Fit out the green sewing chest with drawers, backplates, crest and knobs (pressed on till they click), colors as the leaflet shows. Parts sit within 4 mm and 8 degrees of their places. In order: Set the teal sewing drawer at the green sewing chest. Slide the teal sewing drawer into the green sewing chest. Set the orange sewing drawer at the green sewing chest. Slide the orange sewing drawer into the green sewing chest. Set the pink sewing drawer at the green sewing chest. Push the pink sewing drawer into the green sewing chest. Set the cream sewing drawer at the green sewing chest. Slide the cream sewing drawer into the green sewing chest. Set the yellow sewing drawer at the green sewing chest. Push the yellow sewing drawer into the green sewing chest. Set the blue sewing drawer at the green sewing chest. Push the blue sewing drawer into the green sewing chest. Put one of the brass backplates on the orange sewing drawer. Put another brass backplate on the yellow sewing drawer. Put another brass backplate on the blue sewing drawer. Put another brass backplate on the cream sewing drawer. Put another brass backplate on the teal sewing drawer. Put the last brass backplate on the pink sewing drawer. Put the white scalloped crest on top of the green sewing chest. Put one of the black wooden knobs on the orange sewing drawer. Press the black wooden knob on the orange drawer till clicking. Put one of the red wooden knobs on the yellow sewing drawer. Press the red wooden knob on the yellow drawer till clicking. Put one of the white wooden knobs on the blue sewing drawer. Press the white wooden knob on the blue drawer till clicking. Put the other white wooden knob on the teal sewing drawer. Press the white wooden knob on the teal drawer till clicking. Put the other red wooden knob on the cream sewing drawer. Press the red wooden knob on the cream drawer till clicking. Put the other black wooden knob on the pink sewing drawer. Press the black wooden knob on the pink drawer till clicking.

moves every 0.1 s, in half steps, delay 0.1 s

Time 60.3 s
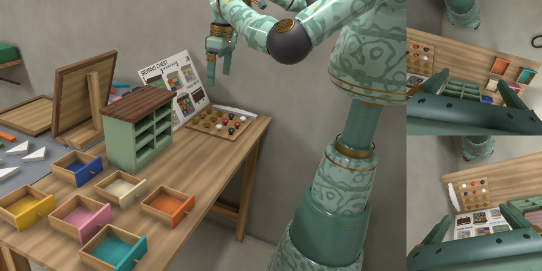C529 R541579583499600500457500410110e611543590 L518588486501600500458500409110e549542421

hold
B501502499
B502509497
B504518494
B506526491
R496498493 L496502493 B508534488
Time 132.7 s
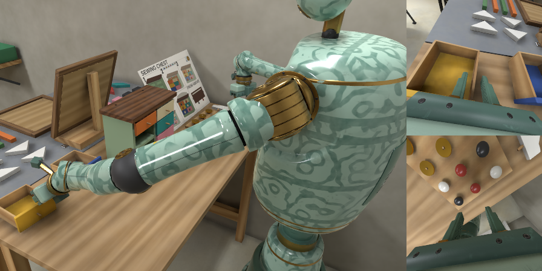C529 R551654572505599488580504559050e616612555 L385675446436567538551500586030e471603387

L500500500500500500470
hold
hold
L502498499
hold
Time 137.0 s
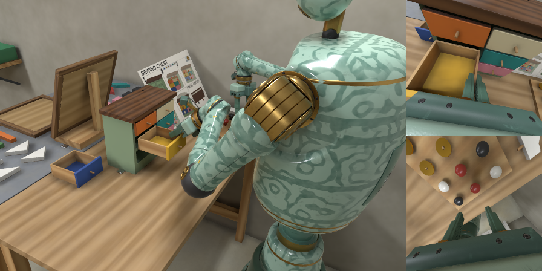C529 R551654572505599488581504559050e616612555 L479649507431564534544500590005e505631419

L482498508
L489498503
L496498501
hold
hold
L481500510
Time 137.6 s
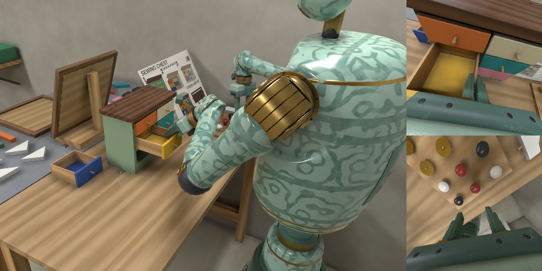C529 R551654572505599488581504559050e616612555 L476649508431564534544500590005e503630420

L463500518
L453500521
L458498519
L475498510
L493500502502500500518
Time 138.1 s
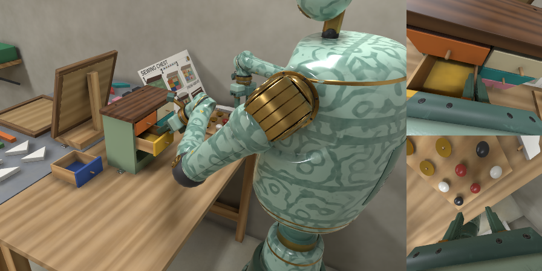C529 R551654572505599488581504559050e616612555 L467649513431564534544500590005e498625423

hold
L502500499
hold
L504494501
L518476494
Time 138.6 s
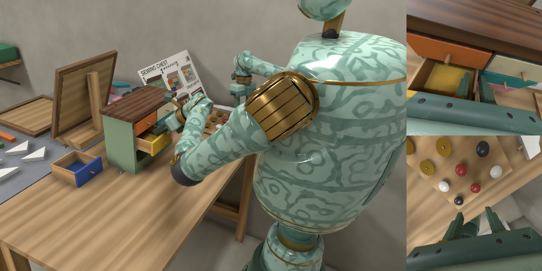C529 R551654572505599488580504559050e616612555 L466649512431564534543499590022e498626423

L534456486498500500500
L549448469
L557452452e531526485
L560474432
L555502421498498500500
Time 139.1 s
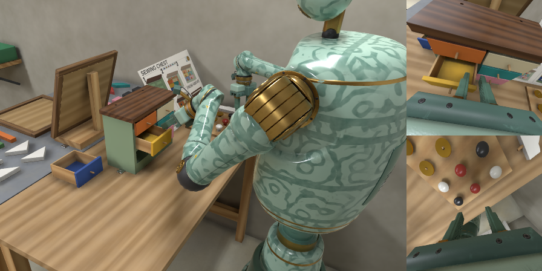C529 R551654572505599487581504559050e616612555 L477639505431564534544500590023e505631419

L531540432
L503566453
L481560479
L468538494
L463512509
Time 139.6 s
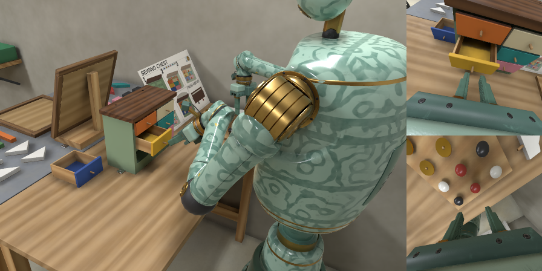C529 R551654572505599488581504559050e616612555 L480650492431565533543500590023e504635407

L456496518
L449492522
L445494523
L449494522
L456496520
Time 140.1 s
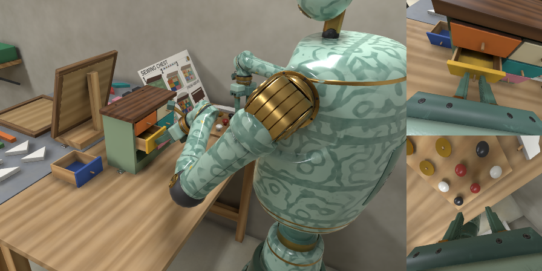C529 R551654572505599488581504559050e616612555 L467650498431565532543501590023e497629410

L465496516
L474498512
L486498507
hold
L496498499502500500500
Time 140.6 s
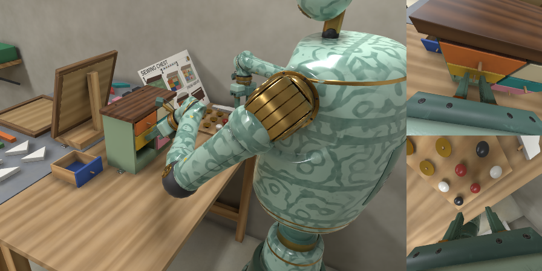C529 R551654572505599488581504559050e616612554 L461649501431565533543500590023e494627412

hold
hold
L521498489500500500508
L538496472
L520500443500500502500
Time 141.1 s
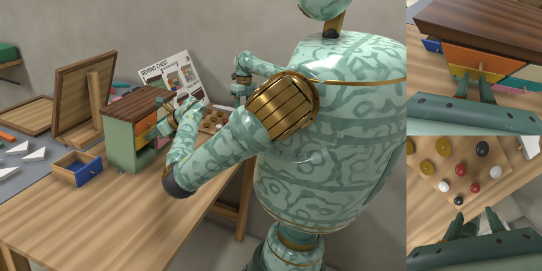C529 R551654572505599488581504559050e616612555 L463649499432565533544500590031e495629410

L485506420
L451512414500498502500
L429514421
L416516432500500500500
L410516441
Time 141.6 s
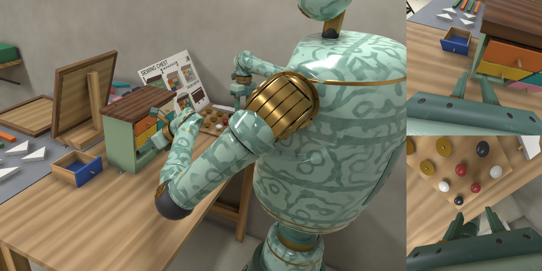C529 R551654572505599487581504559050e616612555 L454651480431564533543500590031e488626389

L403514451
L398514462
L397514475499502498500
L395514482
L395514493
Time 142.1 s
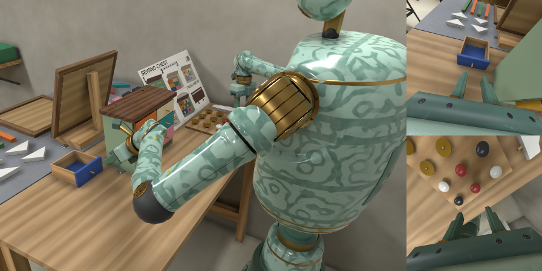C529 R551654572505599488581504559050e616612554 L427656470432565533544501590031e480616382

L395514501500500498500
L398512512
L403512517499500498500
L423510518
L445506515
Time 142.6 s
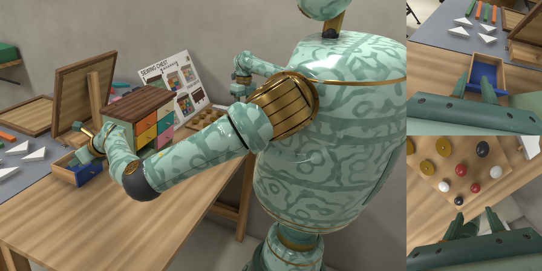C529 R551654572505599488581504559050e616612555 L400660472433566532543500590031e474609396

L473502510
hold
hold
hold
hold
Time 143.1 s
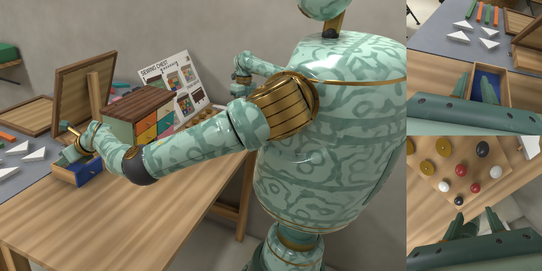C529 R551654572505599488581504559050e616612555 L395660474433566532544500590031e474608399

hold
hold
L500516500500500498500
L500534500
L500544500
L500544498
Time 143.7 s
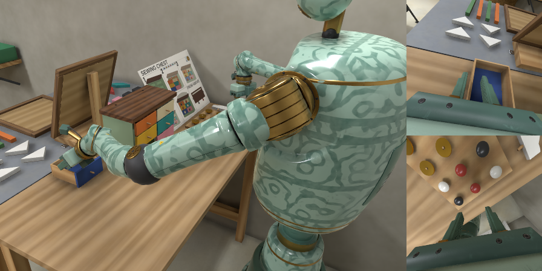C529 R551654572505599488581504559050e616612555 L394666474433567533544500590031e475609402

L500538498500500498500
L500530498
L502516500
hold
hold
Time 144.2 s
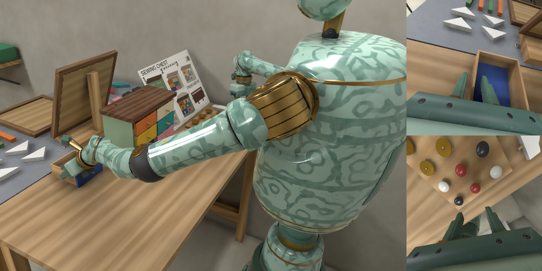C529 R551654572505599488581504559050e616612555 L395673474434568533544499590031e477610406

hold
L500500498500500500470
hold
hold
hold
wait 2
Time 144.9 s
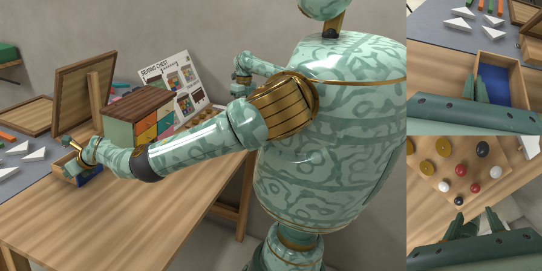C529 R551654572505599488581504559050e616612555 L395673474434568533544499590005e477610406

L506480493503502505500
L518460486508502510500
L544458465511502513500
L571464447513502515500
L587472441511504513500
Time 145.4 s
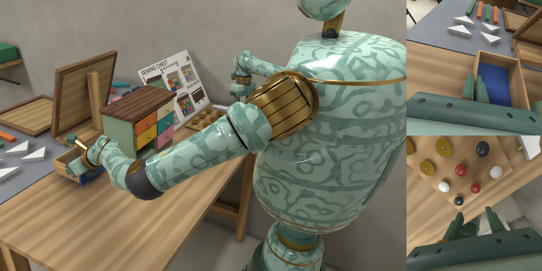C529 R551654572505599487581504559050e616612554 L403666467429559538545497589005e478614386

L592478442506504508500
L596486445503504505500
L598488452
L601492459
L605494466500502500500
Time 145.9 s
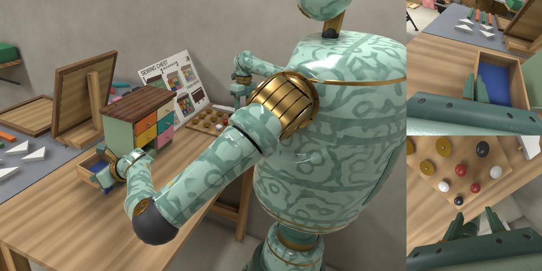C529 R551654572505599487581504559050e616612555 L429662453428555541548497588005e487616362

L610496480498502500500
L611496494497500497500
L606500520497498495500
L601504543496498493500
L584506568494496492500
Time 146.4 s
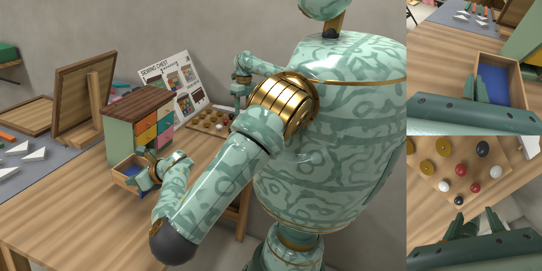C529 R551654572505599488581504559050e616612555 L457661454429559540548498588000e496623361

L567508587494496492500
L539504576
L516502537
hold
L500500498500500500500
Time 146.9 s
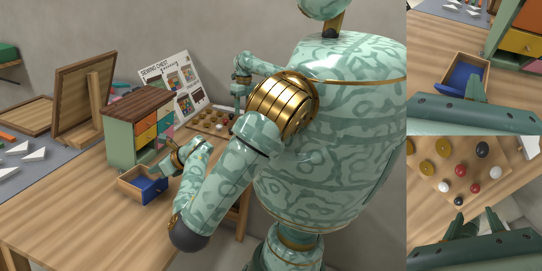C529 R551654572505599488580504559050e616612555 L466663468431562537546499589000e501633376

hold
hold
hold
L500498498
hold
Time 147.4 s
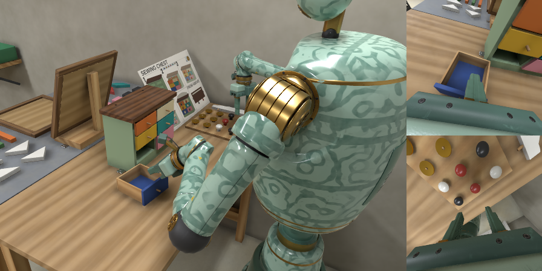C529 R551654572505599488581504559050e616612555 L466662468431562536546499589000e501633376

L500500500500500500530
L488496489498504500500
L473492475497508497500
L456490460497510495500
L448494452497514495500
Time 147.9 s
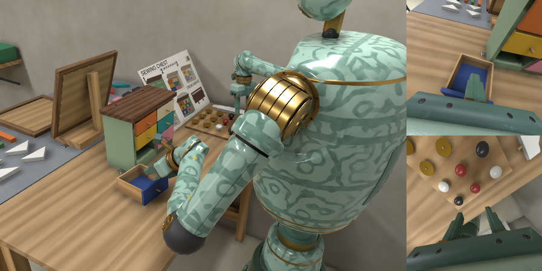C529 R551654572505599488581504559050e616612555 L461661463433564538550500587025e496628370

L453496456497514495500
L461496466497510495500
L478496480497506497500
L492498492
L499498498500500500500
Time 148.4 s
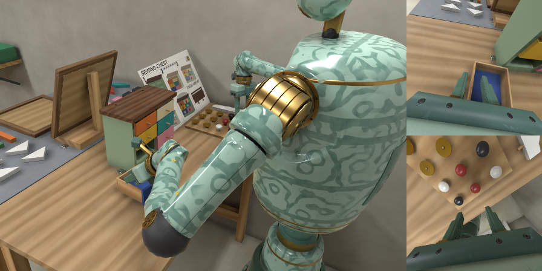C529 R551654572505599488581504559050e616612555 L453661456439567542557500582030e490618361

hold
hold
L502500500
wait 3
L502516500
L504534501
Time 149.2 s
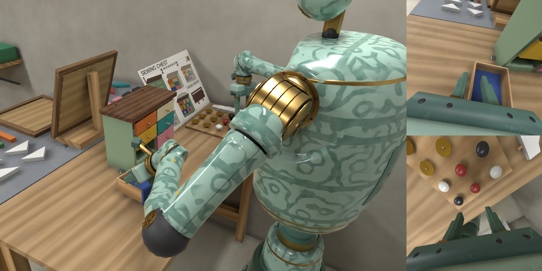C529 R551654572505599488581504559050e616612555 L453662456439567542556500583030e491619361

L504542501500498498500
L504542501
L502538500
L502532499
L502516499
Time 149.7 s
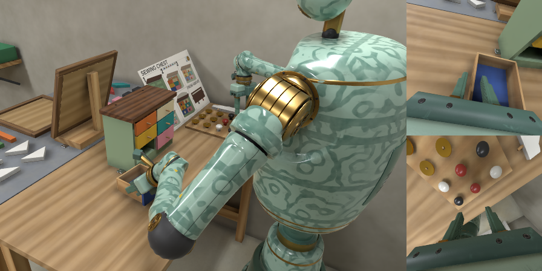C529 R551654572505599488581504559050e616612555 L453672456439567541556499583030e493622363

hold
L500500500
L500500500500500500470
hold
hold
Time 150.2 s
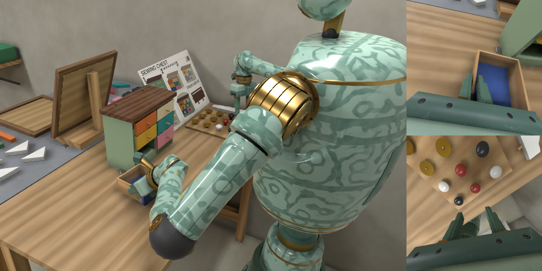C529 R551654572505599488581504559050e616612555 L453673456439567541556499583004e493622363

hold
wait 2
L507474506500504502500
L517454516501506502500
L539458541501496502500
L557476568501484502500
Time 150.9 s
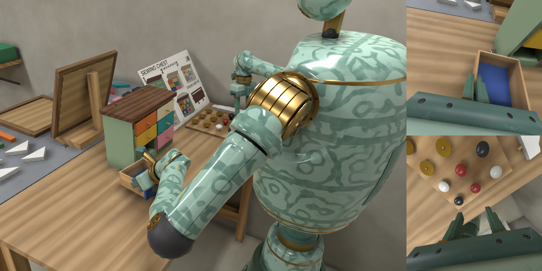C529 R551654572505599488581504559050e616612555 L457667460438566542556500583005e493624365

L561488585500480502500
L552492589500480502500
L537490577501486502500
L522488559504492501500
L511490531
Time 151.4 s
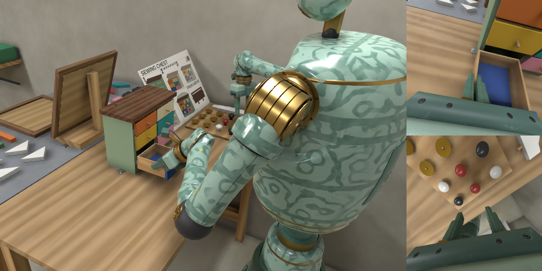C529 R551654572505599488580504559050e616612555 L469664481432565533544501590005e504637391

hold
hold
hold
hold
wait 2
L493500504
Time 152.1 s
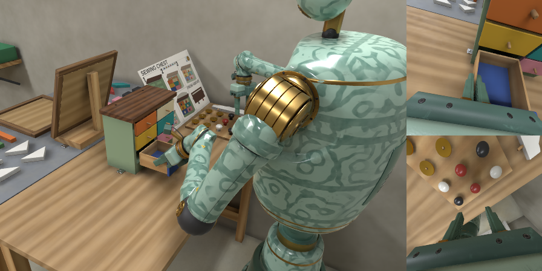C529 R551654572505599488581504559050e616612555 L469664482432565533544500590005e505637392

L484500508501500502500
L481500510
L484498508
L489498503
L493498502
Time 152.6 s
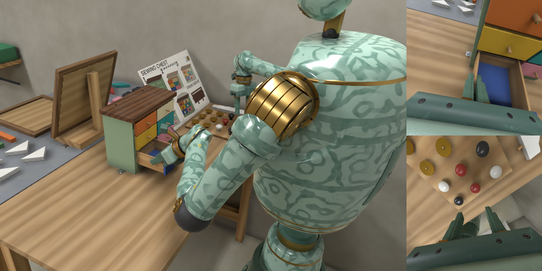C529 R551654572505599488580504559050e616612554 L466664484431564534544500590005e502635393

hold
hold
hold
hold
L500500498
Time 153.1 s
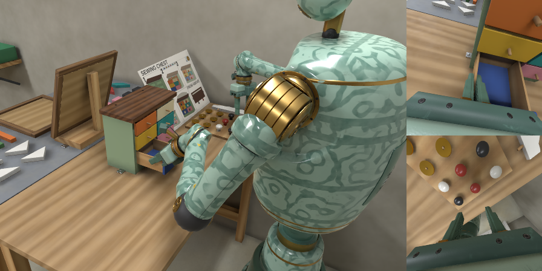C529 R551654572505599488581504559050e616612555 L465664484431564534544500590005e502636394

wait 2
L482498508
L463498518
L453500521
L458500519
L475498510
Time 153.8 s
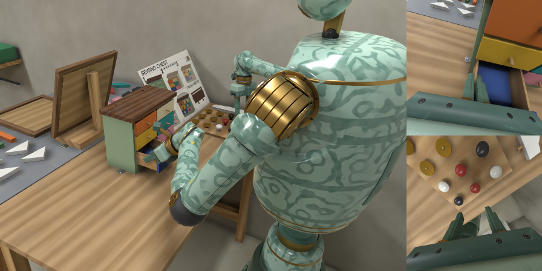C529 R551654572505599488581504559050e616612555 L458664488431564534544500590005e498633398

L491498502500500502517
hold
L502500499
hold
L502496499
